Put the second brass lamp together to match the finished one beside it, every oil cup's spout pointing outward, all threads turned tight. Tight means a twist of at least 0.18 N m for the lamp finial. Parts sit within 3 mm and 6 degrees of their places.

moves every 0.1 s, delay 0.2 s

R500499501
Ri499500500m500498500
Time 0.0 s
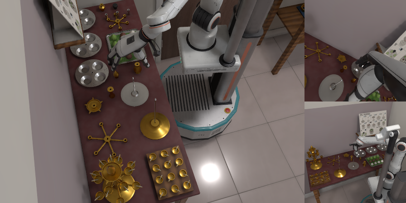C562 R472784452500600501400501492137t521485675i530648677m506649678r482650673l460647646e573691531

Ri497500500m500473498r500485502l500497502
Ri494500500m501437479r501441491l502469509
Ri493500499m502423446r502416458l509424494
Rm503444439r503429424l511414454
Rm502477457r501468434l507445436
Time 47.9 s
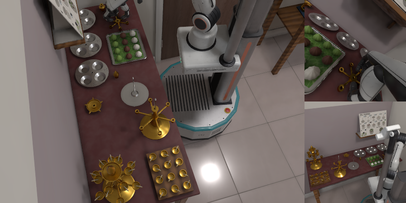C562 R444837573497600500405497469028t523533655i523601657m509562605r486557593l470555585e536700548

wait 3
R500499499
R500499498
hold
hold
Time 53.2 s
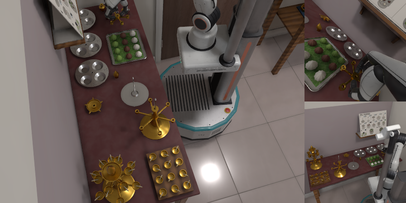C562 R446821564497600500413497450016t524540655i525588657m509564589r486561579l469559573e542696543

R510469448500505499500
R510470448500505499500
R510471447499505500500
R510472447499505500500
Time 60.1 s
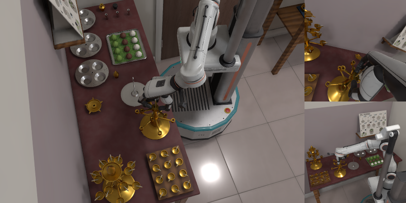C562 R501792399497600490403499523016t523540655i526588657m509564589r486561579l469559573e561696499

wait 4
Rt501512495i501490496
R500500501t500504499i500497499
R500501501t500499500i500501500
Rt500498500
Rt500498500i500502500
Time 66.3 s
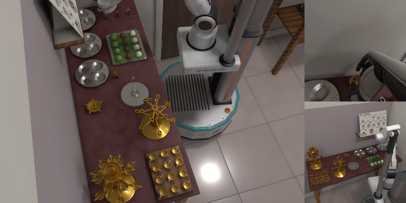C562 R419827599465589528523479595028t524532654i523600656m508562605r486557593l470556584e514709535

hold
hold
R502499499
hold
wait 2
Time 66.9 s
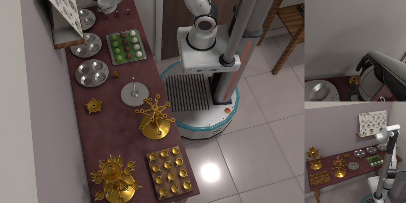C562 R419827598465589529524479595028t524532654i523600656m508562605r486557593l470556584e514709535

R499503503
R498507505
R499512504500500499500
R500515502
R501516500
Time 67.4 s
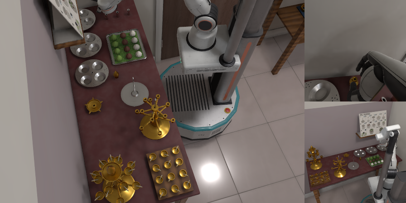C562 R418829600465589528524479595028t524532654i523600656m508562605r486557593l470556584e512711536

R501514500
R501510499
R501507500
R501503500
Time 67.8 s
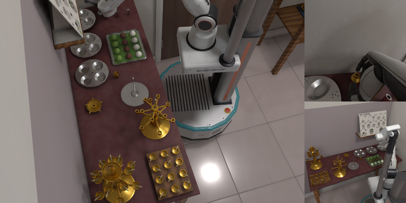C562 R418836600466589529523479595028t524532654i523600656m508562605r486557593l470556584e509714537

R501500500
hold
Rt500505500i500497500
Rt501507500i501495500
hold
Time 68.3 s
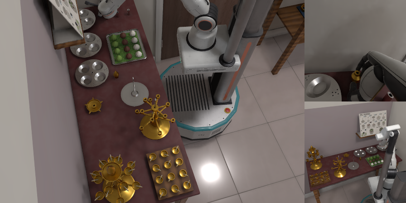C562 R418837600466589529523479595028t524532654i523600656m508562605r486557593l470556584e508715537

Rt500499500i501495500
Ri500495500
Ri500495500
Rt500501500i500499500
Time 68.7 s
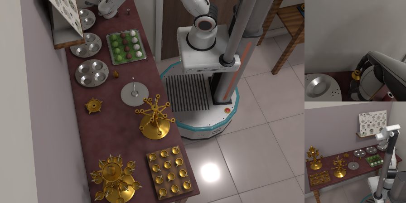C562 R418837600466589529523479595020t524538654i524595656m508562605r486557593l470556584e508715537

Rt500504499i500497498m500500499r500501499l500500499
Rt501508498i501495497m501500495r500500496l501500496
Rt501509498i501492497
Rm500500495r500500496l501501496
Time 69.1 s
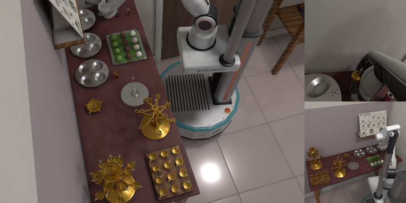C562 R418837600466589528523479595020t524537654i524593656m508562605r486557593l470556584e508715537

Rt500508498i501492498m500500496r500500496l501501496
Rt500509498m500500496r500500496
Rt501509497m500500496r500501496l500501497
Ri501492497m500500496r499501496l500501497
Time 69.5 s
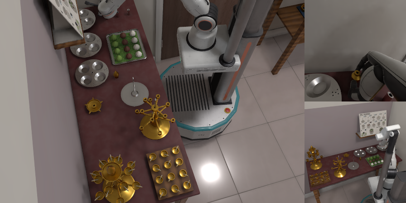C562 R418837600466589528523479595017t524539654i525591656m509562598r486557588l470557579e508715537

Rm500500496r499501496l500501497
R501497500m500500496r499501496l500501497
R501495500
R501491500m500501497r500502498l500501498
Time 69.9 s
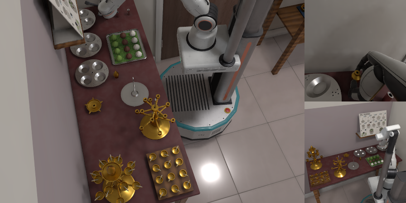C562 R418837600466589528523479595017t524539654i524591656m509562592r486558582l470558575e508715537

R501487499
R503482495
R505478489500499500500m500501500r499502499
R509476478500497500500
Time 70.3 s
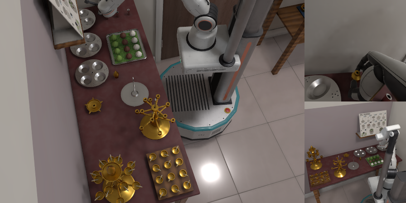C562 R418833600465589529523479595017t524539654i524591656m509563589r486559580l469559572e511712536

R513475468499496500500
R517475458500496500500
R520475452500495500500
R522476448499494500500
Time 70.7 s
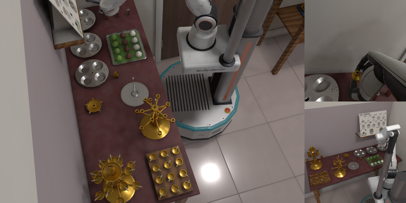C562 R422825591464589527520479596017t524539654i524591656m509564589r485561579l469559572e519706532

R522477446499494500500
R522479446499494499500
R522479445499493499500
R523479446499493499500
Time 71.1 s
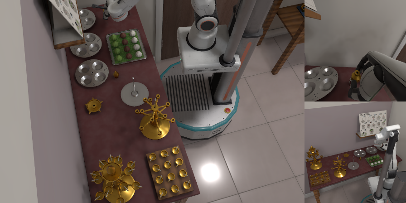C562 R432813566461589524511478597017t524539654i524591656m509564589r485561579l469559572e538696523

R523480445499493499500
R522482445498493499500
R522482445498493499500
R522481446499493499500
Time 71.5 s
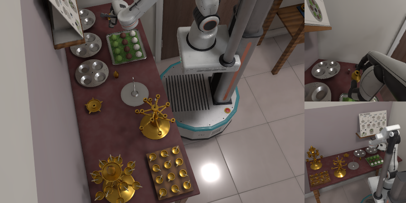C562 R441805545459589521503478597017t524539654i524591656m509564589r485561579l469559572e549693521

R522481445499492499500
R522482445498492499500
R522482445498493499500
R522481444499493499500
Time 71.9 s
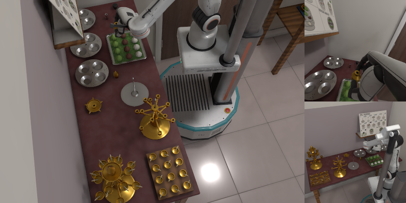C562 R452796518457589516491478597017t524539654i524591656m509564589r485561579l469559572e561691522

R522481444499492499500
R522482445498492499500
R522481445498493499500
R521481446499493499500
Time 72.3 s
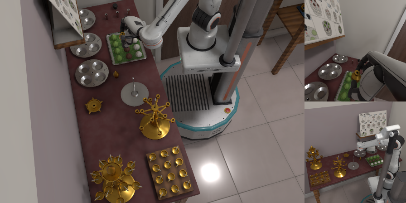C562 R462788494456589512481478596017t524539654i524591656m509564589r485561579l469559572e564691522

R521481446499493499500
R522481445498493499500
R522481444498492499500
R521481445499492499500
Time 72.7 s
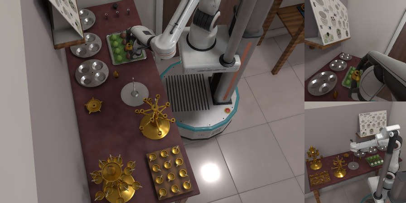C562 R472780470455589507472478593017t524539654i524591656m509564589r485561579l469559572e563692517

R522481445499493499500
R522481445499493499500
R522482446499493499500
R522482446499492500500
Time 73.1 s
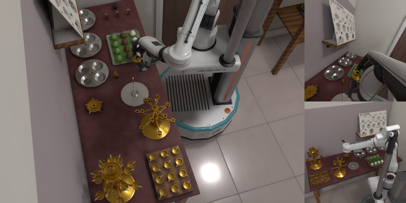C562 R482772445455589503462478590017t524539654i524591656m509564589r485561579l469559572e561693507

R521482445499492500500
R521482446499493500500
R520484448498493500500
R518489455498493500500
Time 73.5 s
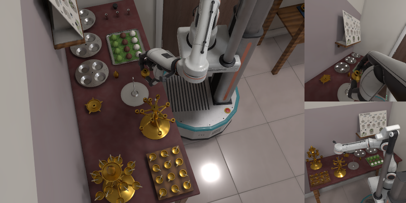C562 R490765424455589499454478586017t524539654i524591656m509564589r485561579l469559572e561696498

R515493462499494500500
R511499472499496500500
R507503481499497500500
R503503491
